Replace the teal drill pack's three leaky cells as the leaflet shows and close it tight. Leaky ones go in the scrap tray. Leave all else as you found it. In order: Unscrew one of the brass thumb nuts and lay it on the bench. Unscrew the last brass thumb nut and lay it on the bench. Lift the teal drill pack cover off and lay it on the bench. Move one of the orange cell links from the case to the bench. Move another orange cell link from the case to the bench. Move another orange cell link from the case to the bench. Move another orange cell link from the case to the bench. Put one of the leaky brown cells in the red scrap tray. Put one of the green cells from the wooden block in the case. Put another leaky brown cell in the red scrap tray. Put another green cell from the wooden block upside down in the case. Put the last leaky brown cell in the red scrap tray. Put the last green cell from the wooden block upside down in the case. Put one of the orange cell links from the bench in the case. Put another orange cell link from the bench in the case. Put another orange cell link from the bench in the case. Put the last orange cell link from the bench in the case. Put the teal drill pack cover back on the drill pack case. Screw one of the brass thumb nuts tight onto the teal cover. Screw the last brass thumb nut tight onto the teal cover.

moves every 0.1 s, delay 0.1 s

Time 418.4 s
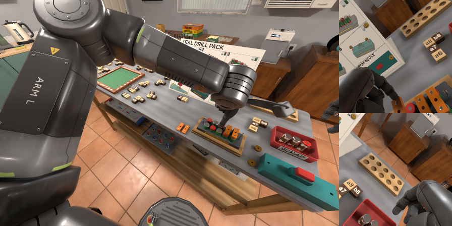C547 R611571297500600500548500588022t515521624i515573626m507543574r490540566l479539560e633555212 L550589317499600500442499419027t515482625i515425625m506455563r490458556l478458550e461514312 E518540

L499514499
L499507499500501500500
hold
hold
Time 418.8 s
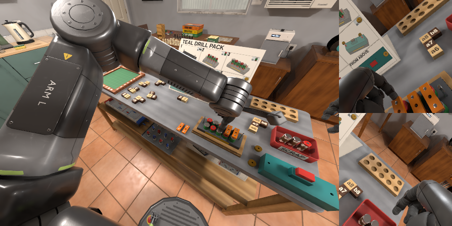C547 R611571297500600501548500588022t515521624i515573626m507543574r490540566l479539560e633555212 L550595317500600500441499419027t515482625i515425625m506455563r490458556l478458550e463518314 E518540

L498499500
hold
hold
hold
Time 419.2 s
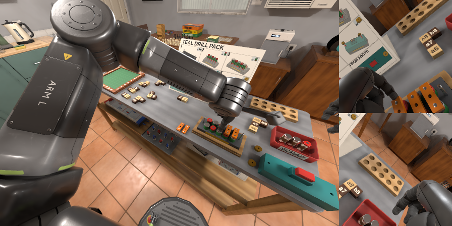C547 R611571297500600500548500588022t515521624i515573626m507543574r490540566l479539560e633555212 L550595317500600500441499419027t515482625i515425625m506455563r490458556l478458550e463518314 E518540

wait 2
L498500500501500500500
L498501499503500500500
L498502499
L499502498
L499502499
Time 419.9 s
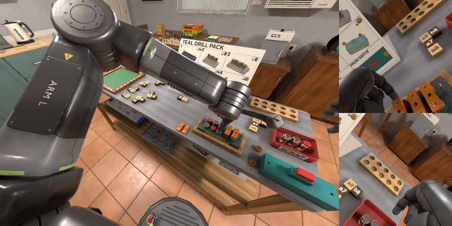C547 R611571297500600500548500588022t515521624i515573626m507543574r490540566l479539560e633555212 L550595317500600502441501419027t515482625i515425625m506455563r490458556l478458550e463518314 E518540

L499503499
L499503500
L499503500
L499502500
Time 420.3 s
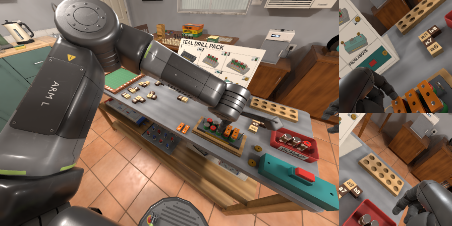C547 R611571297500600500548500588022t515521624i515573626m507543574r490540566l479539560e633555212 L550597317500600502441501419027t515482625i515425625m506455563r490458556l478458550e464519314 E518540

L498502499
L498502499
L498502499
L499502500
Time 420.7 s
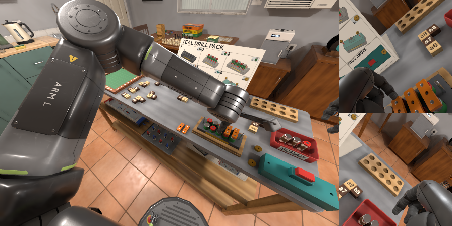C547 R611571297500600501548500588022t515521624i515573626m507543574r490540566l479539560e633555212 L550598317500600502441501419027t515482625i515425625m506455563r490458556l478458550e464519314 E518540

hold
hold
L499499500
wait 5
Lt502487498i501512498
Lt500495499i500505499
L498499500t500501500i500499500
Lt500501500
L498499499t500501500i500498500
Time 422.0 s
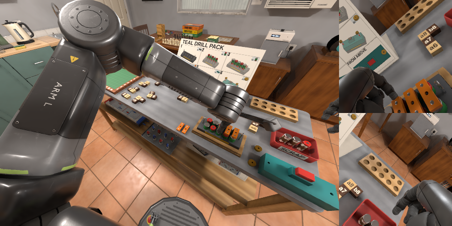C547 R611571297500600500548500588022t515521624i515573626m507543574r490540566l479539560e633555212 L550598318500600502441501419031t515485625i515423625m506455563r490458556l478458550e464519314 E518540

Lt500502500i500498500
Lt500505500i500495500m500500501r500500501l500500501
Lt500506500i500494500m500501505r500500503l501502503
Lt500504500m500502507r500501503l500501504
Lm500501507r500502507l501502504
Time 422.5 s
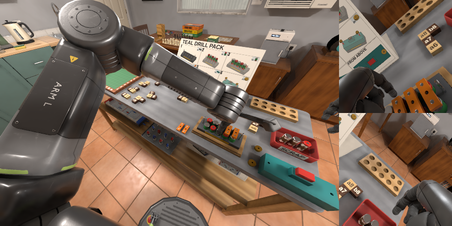C547 R611571297500600500548500588022t515521624i515573626m507543574r490540566l479539560e633555212 L550598317500600502441501419038t515489625i515418625m506456566r490458558l478460552e464519314 E518540

Lm500500506l500501505
Lm500499504r500500504l500500503
L499498500m500500503r500500502l500500503
Lr500500502
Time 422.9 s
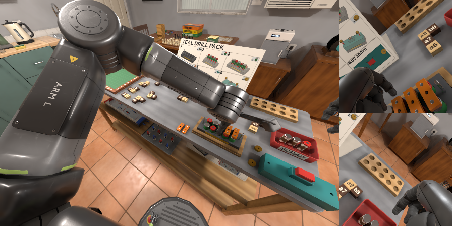C547 R611571297500600500548500588022t515521624i515573626m507543574r490540566l479539560e633555212 L550598317499600502441501419039t515491625i515416625m506457573r490459564l478461558e464519314 E518540

L499497500m500500501
L499497499l501500501
L499496499
L499491499
L498484499
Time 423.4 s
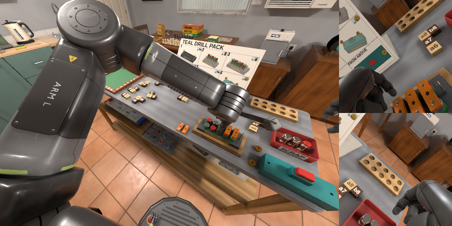C547 R611571297500600500548500588022t515521624i515573626m507543574r490540566l479539560e633555212 L550597317500600502441501419039t515491625i515416625m506457574r490459566l479461559e464519314 E518540

L498477499
L497473499
L491474501
L483476503e479487496
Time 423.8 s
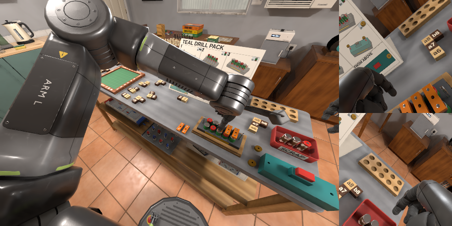C547 R611571297500600500548500588022t515521624i515573626m507543574r490540566l479539560e633555212 L550591317500600502441501419039t515491625i515416625m506457574r490459566l479461559e462516313 E518540

L469483507e467490499
L459488511e458495501
L450497514e448501503
L447504516499500500500e447506502
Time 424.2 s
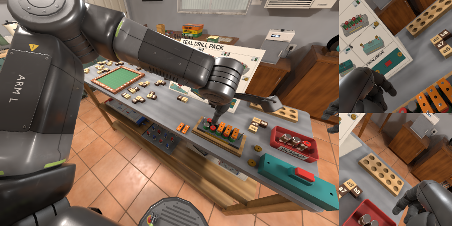C547 R611571297500600501548500588022t515521624i515573626m507543574r490540566l479539560e633555212 L538583321500600502441502419039t515490625i515416625m506457574r490459566l479461559e445513313 E518540

L446511515e447511501
L448516515499500500500e449515500
L454523512499500500500e456519500
L461528511e464519500
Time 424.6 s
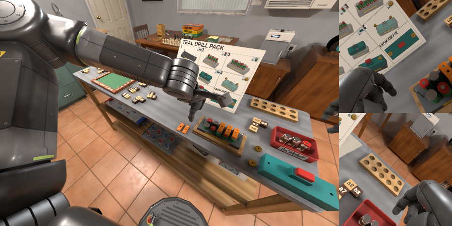C547 R611571297500600501548500588022t515521624i515573626m507543574r490540566l479539560e633555212 L521587326500600501441501419039t515490625i515416625m506457574r490459566l479461559e430516314 E518540

L472530508
L483528505
L493523501
L497518499
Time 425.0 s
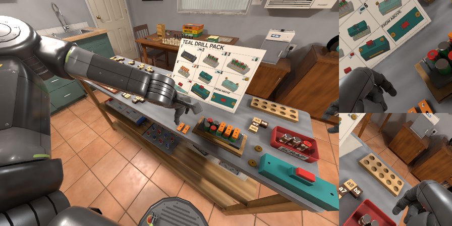C547 R611570297500600501548500588022t515521624i515573626m507543574r490540566l479539560e633555211 L510599330500600500441500419039t515490625i515416625m506457574r490459566l479461559e420525315 E518540

L499510499
hold
hold
hold
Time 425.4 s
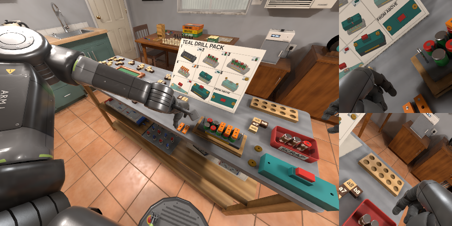C547 R611571297500600500548500588022t515521624i515573626m507543574r490540566l479539560e633555211 L510603330500600501441500419039t515490625i515416625m506457574r490459566l479461559e421526316 E518540

hold
hold
L500499499
L500498499
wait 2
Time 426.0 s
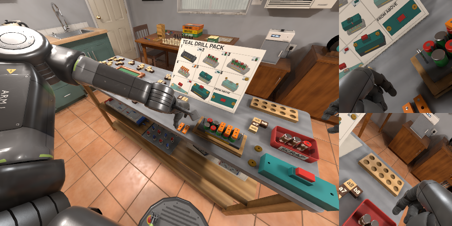C547 R611571297500600500548500588022t515521624i515573626m507543574r490540566l479539560e633555211 L510603330500600500441500419039t515490625i515416625m506457574r490459566l479461559e421526316 E518540

hold
L499506500
L499512499
L498519499
L498521499
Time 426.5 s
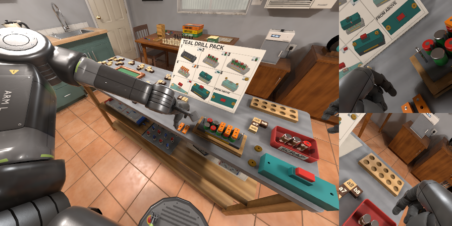C547 R611571297500600500548500588022t515521624i515573626m507543574r490540566l479539560e633555212 L510605330500600500441500419039t515490625i515416625m506457574r490459566l479461559e421528317 E518540

L498520500e505510505
L499516499
hold
L499503499
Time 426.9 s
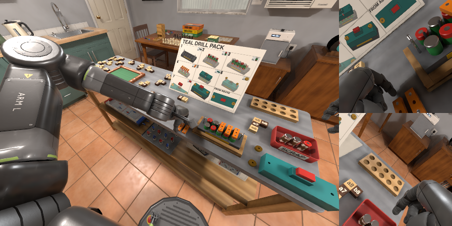C547 R611570297500600500548500588022t515521624i515573626m507543574r490540566l479539560e633555211 L510612330500600501441500419039t515490625i515416625m506457574r490459566l479461559e423531318 E518540

hold
L499501499499500500500
hold
hold
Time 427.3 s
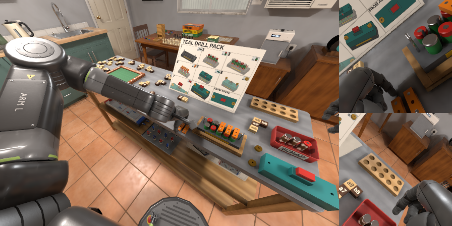C547 R611570297500600501548500588022t515521624i515573626m507543574r490540566l479539560e633555212 L510613330501600501441501419039t515490625i515416625m506457574r490459566l479461559e423532319 E518540

hold
Lt500496500i500506501
Li500506500
Lt500496500i500505500
Lt500497500
Lt500497500i501505500
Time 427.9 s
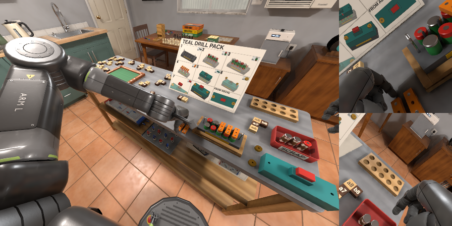C547 R611570297500600500548500588022t515521624i515573626m507543574r490540566l479539560e633555211 L510612330501600501441501419035t515487625i514419625m506457574r490459566l479461559e423532319 E518540

Lt500497500
Lt500501500
hold
Li501505500
hold
Li500505500
Li500505500
Li500505500
Li501505500
Li501506500
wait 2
Li500506500
hold
Li500506500
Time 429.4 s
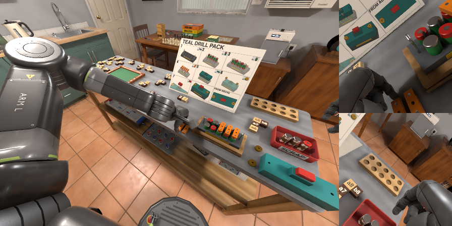C547 R611570297500600500548500588022t515521624i515573626m507543574r490540566l479539560e633555211 L510612330501600501441501419032t515487625i514424626m506457574r490459566l479461559e423532319 E518540

Li501507500
Li501508500
Li501509499
Li500509499
Lt500495500i501508499
Lt501487499i502512498m500500498r500500498l500500498
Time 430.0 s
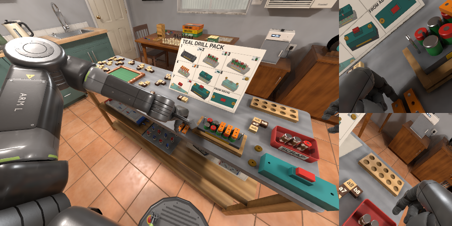C547 R611570297500600500548500588022t515521624i515573626m507543574r490540566l479539560e633555211 L510612330501600501441501419031t515488625i514428626m506457574r490459566l479461559e423532319 E518540

Lt501481498i502517496m500500497r500500497
Lt501482497i503519495m500500497l500500497
L498501498t501482497i503520495m500500497r500500497
L498494499m500500497r500500497l501499498
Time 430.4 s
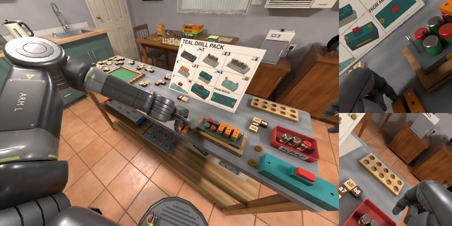C547 R611570297500600500548500588022t515521624i515573626m507543574r490540566l479539560e633555211 L510612330501600501441501419028t515485625i515428626m507457571r490460563l479461556e423532319 E518540

L498484499i502520495m500500497l501499498
L501470499m500500497r500500497l500499498
L504460498
L515453496m500500497r499500497l500500498e510470490
